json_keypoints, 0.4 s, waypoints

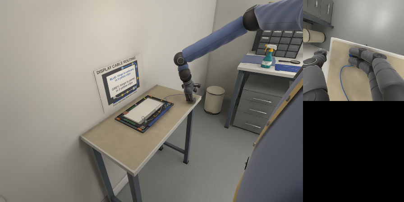R 680 -611 831, -8 -39 -92, -29 89 -35, 64, tips 0 -91 176, 15 -3 166, -15 -5 167. Base. Camera 164 329 1468, 61 -59 -52, -72 -70 -5
{"arm": {"points": [689.8, -563.9, 941.3, 692.1, -648.3, 846.2, 667.3, -573.7, 816.5], "thumb": [0.0, -90.6, 176.1], "index": [15.2, -3.3, 166.4], "middle": [-15.2, -4.9, 167.2]}, "base": [0.0, 0.0, 0.000]}

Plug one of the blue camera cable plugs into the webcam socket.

{"arm": {"points": [696.7, -564.4, 937.6, 675.3, -649.5, 844.1, 670.6, -565.4, 812.1], "thumb": [0.0, -91.3, 176.4], "index": [15.2, -3.3, 166.6], "middle": [-15.2, 6.8, 174.4]}, "base": [0.1, 0.0, 0.000]}
